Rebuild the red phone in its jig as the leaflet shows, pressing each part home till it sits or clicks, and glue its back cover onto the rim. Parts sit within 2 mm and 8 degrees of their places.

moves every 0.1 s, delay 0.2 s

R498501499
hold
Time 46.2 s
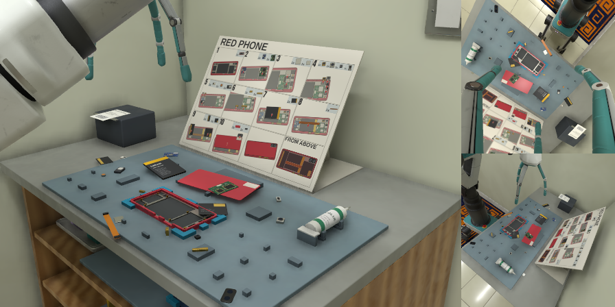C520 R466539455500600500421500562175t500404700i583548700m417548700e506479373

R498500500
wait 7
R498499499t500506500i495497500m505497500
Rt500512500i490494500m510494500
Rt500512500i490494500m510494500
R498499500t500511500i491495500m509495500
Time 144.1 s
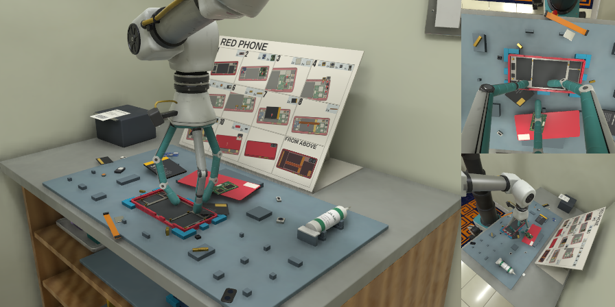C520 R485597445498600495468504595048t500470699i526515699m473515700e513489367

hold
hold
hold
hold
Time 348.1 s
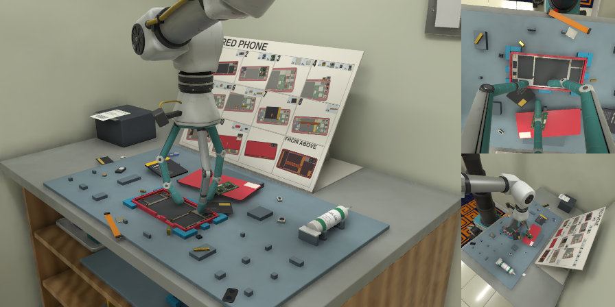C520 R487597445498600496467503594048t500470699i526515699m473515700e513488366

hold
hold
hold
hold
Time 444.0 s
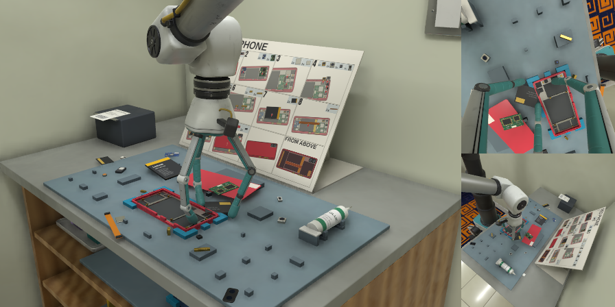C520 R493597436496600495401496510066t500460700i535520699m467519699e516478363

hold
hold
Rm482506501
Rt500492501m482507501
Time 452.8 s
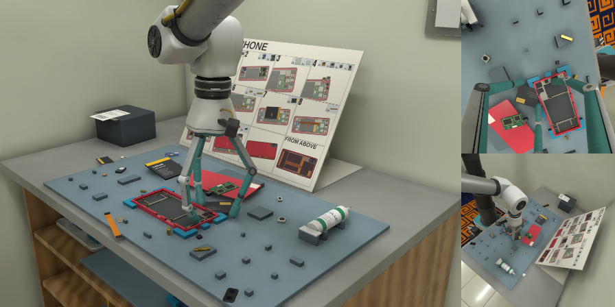C520 R493597436496600496401496510066t500460700i534518699m466520700e517478362

Ri500501501
hold
hold
Ri501501501
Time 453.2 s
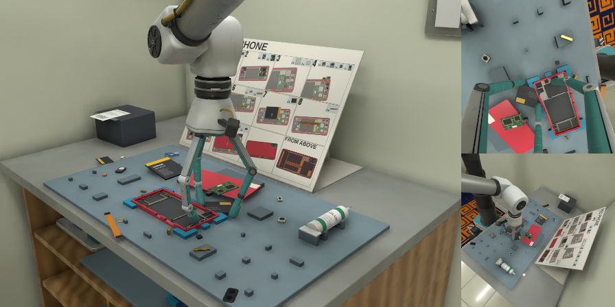C520 R493597436496600496401496510066t500460700i534519699m466520699e517478362

hold
hold
Rt500487501i502502502
hold
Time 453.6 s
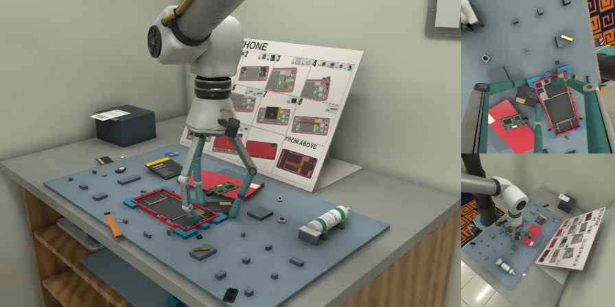C520 R493597436496600495401496510066t500460700i534519699m466520699e517478362

hold
R500512503
Ri503503502
hold
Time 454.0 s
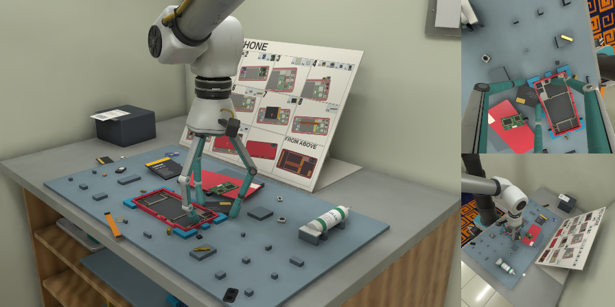C520 R493597436495600495401496510066t500460700i534519699m466520699e517478362

Rm467515500
Ri503502501
Rm467514500
hold
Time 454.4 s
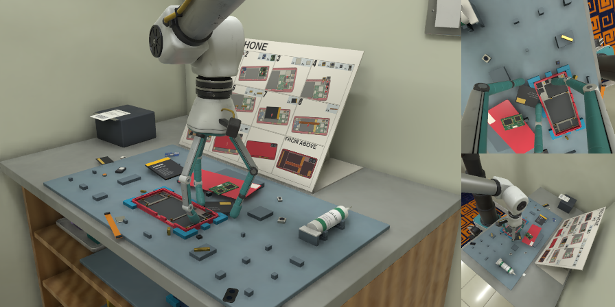C520 R494597436495600495401496510067t500459699i534520700m466521699e517478362

Rt500488501
Rm467513500
hold
Ri504503502
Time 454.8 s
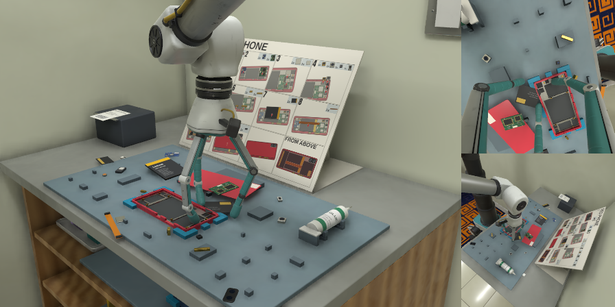C520 R494597436495600495401496510067t500459699i534520699m466521699e517478362

hold
Rt500489501m467512500
Ri504503501
hold
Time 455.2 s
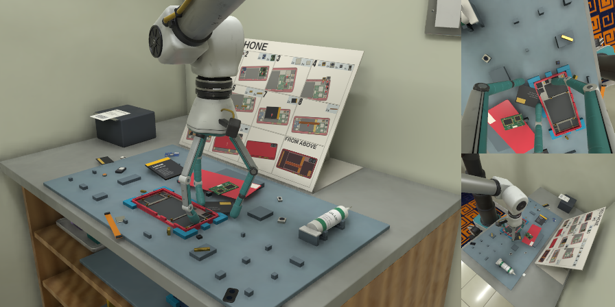C520 R494597436495600495401496510067t500459699i534520699m466521699e517478362

hold
hold
Ri505503502m466511500
hold
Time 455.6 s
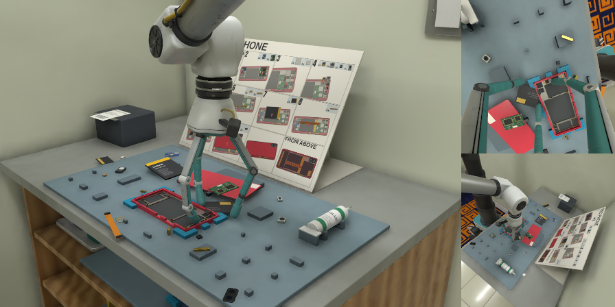C520 R494597436495600496401496510067t500459699i534520699m466521699e517478362

hold
Rt500490501m467511500
hold
hold
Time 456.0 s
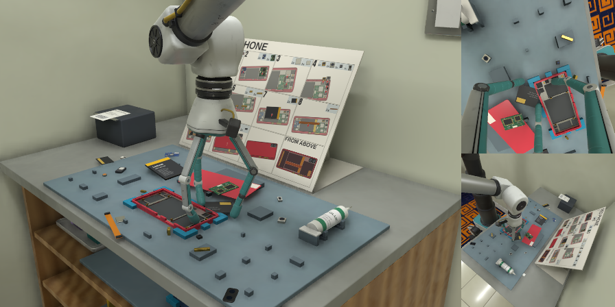C520 R494597436495600496401496510068t500459699i534520699m465521699e517478362

hold
Rm467510500
hold
Ri506504501
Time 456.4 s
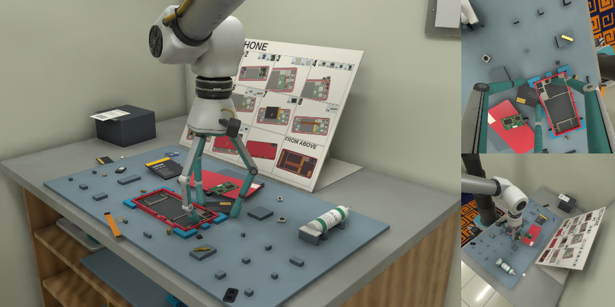C520 R494597436495600496401496510068t500459699i534520699m465521699e517478362

Rt500491501
hold
hold
hold
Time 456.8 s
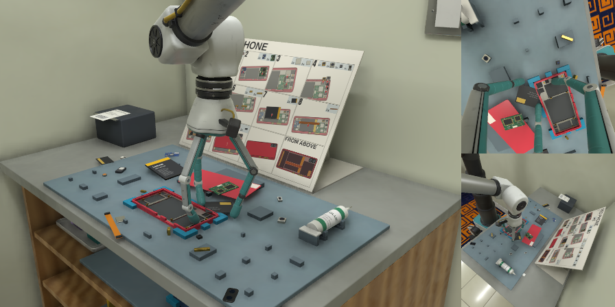C520 R494597436495600496401496510068t500459699i535520699m465521699e517478362

Ri504502502
Rm467509500
hold
hold
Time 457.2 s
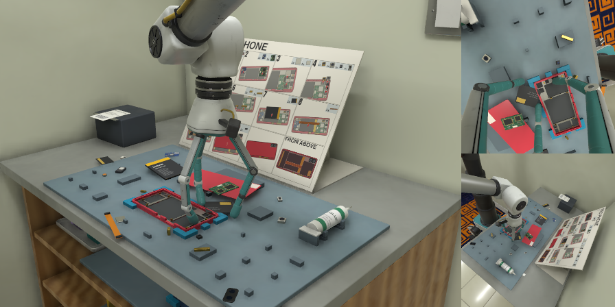C520 R494597436495600496401496510069t500459699i536521699m465521699e517478362

Ri503501501
Rm468509500
Rt500492501i502501501
hold
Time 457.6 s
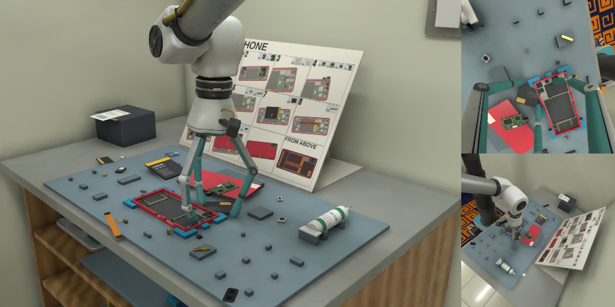C520 R494597436495600495401496510069t500459699i536521700m465520699e517478362

Rt500492502
hold
Rt500493502i501500502
hold
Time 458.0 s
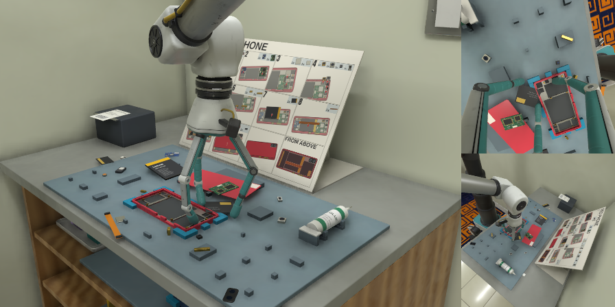C520 R494597436495600496401496510069t500459699i536521699m465520699e517478362

Ri501500501m469509500
Rt500493501
Ri500499501
Rm470509501
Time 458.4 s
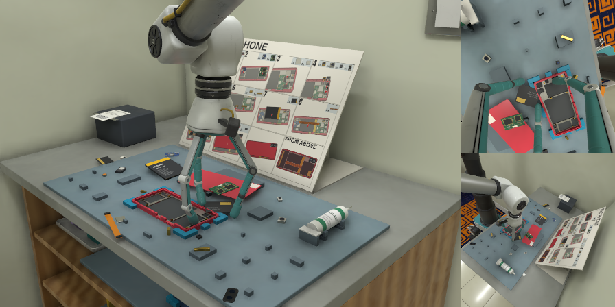C520 R494597436496600495401496510069t500459700i536521700m464520699e517478363

hold
hold
Ri499499501
Rt500493500
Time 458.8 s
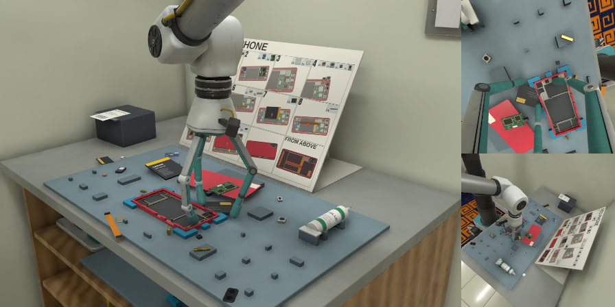C520 R494597436496600495401496510069t500459700i536521700m464520700e517478362

Ri499498500
Rm471509500
Rm471509501
Rt500494501i498498501
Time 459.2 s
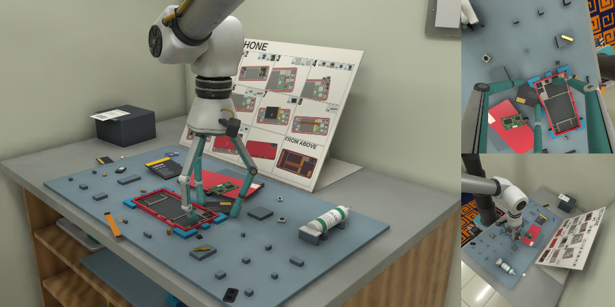C520 R494597436495600496401496510069t500459700i536521700m464520700e517478362

R500512503t500502500i494496500m498500501
Rt500509499i488493499m509494499
Rt500513498i483490497m516491497
R500512503
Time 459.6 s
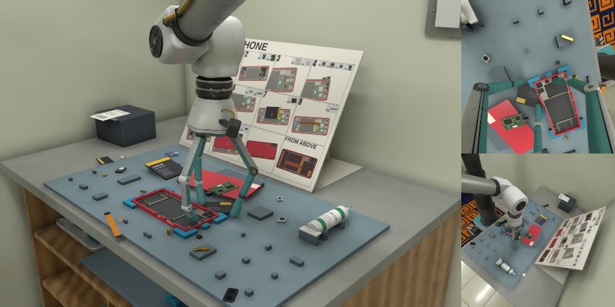C520 R494597436495600496401495510069t500459699i536521699m465520699e517478362

Rt500508499i491495499m509492498
Rt500504500i502501501m505493499
Rt500505501i503502502m505492500
Rt500501501i507504503m501494501
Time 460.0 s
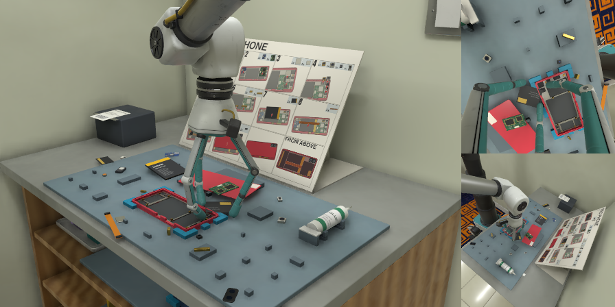C520 R494598436496600496401496512054t500463698i522513696m470522698e516478363

Rt500500501i508504503m500495501
Rt500499501i509505503m499495501
Rm498496501
Rt500498501i509505503
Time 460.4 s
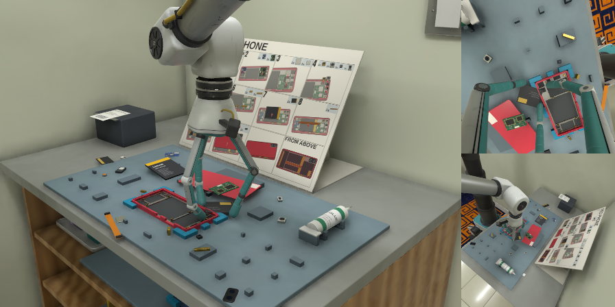C520 R494598436496600496401497512054t500463698i523513696m470523698e516478363

Ri509505503
hold
Rm497497501
Ri509505502
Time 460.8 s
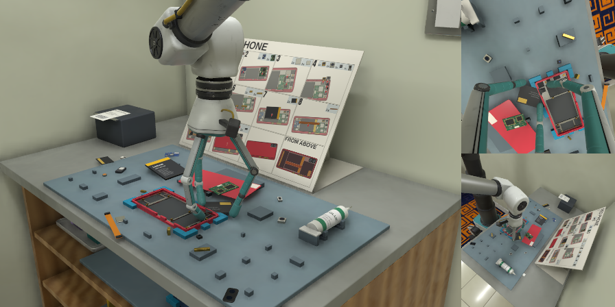C520 R494598436496600495401497512056t500463698i524514697m470522698e516478363

hold
hold
hold
hold
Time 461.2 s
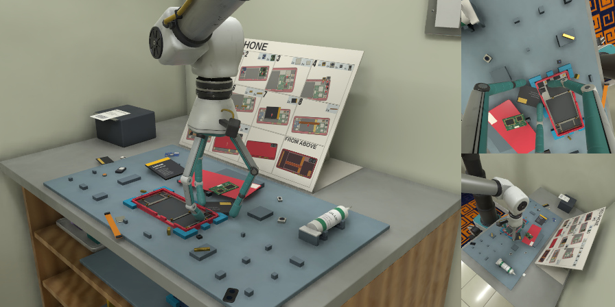C520 R494598436496600495401497512057t500463698i527515697m470522698e516478363

Rt500498501
hold
hold
hold
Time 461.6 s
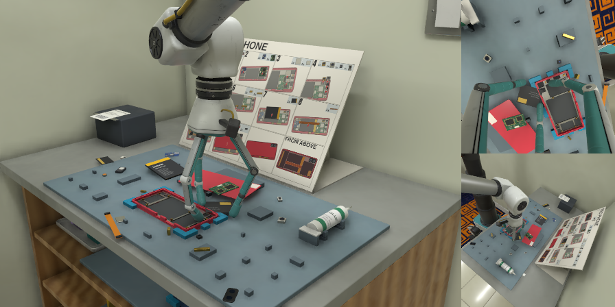C520 R494598436496600495401497512059t500463698i528516697m470522698e516478363

hold
hold
hold
hold
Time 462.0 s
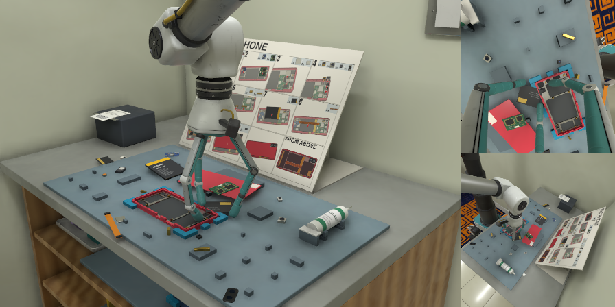C520 R494598436496600495401497512059t500463698i529516697m470522698e516478363

hold
hold
hold
hold
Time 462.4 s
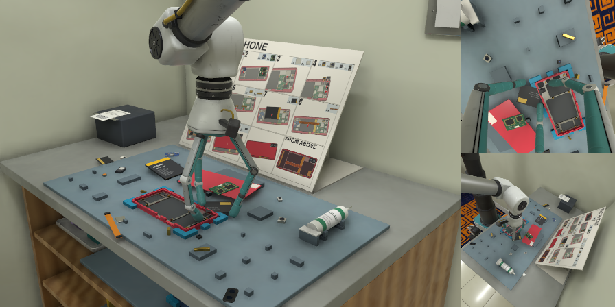C520 R494598436496600495401497512059t500463698i529516697m470522698e516478363

hold
hold
hold
hold
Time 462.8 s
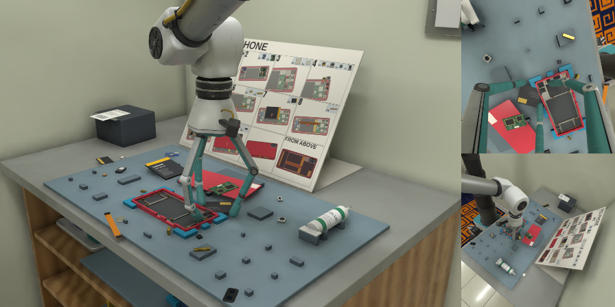C520 R494598436496600495401497512059t500463698i529516697m470522698e516478363

hold
hold
hold
hold
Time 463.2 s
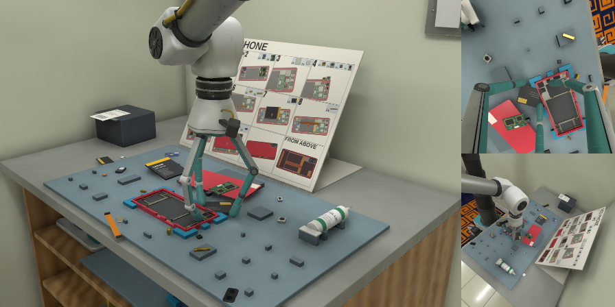C520 R494598436496600495401497512059t500463698i529516697m470522698e516478363

hold
hold
hold
hold
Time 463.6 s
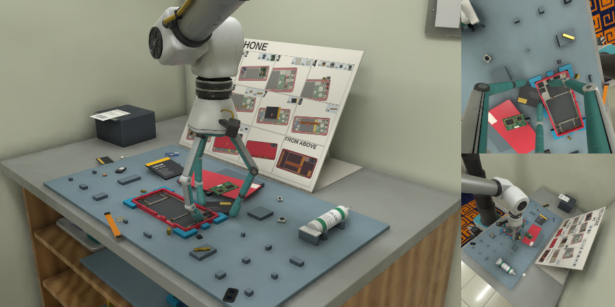C520 R494598436496600495401497512059t500463698i529516697m470522698e516478363

hold
hold
hold
hold
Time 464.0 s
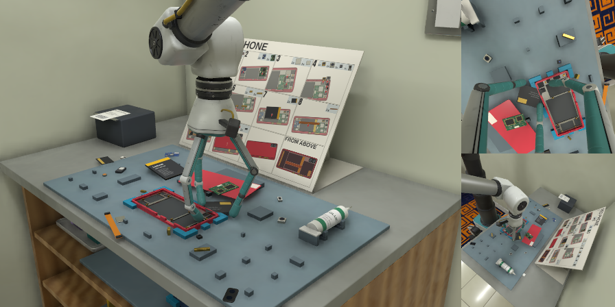C520 R494598436496600495401497512059t500463698i529516697m470522698e516478363

hold
hold
hold
hold
